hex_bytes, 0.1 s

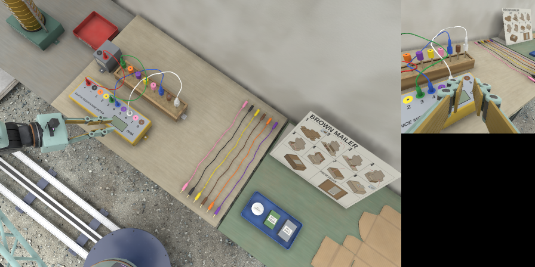R -268 1124 329, 82 48 30, 32 4 -94, 24. Camera 1282, 9 96 26, 100 -9 0

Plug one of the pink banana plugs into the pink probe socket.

86A8938A56687F6901DD1
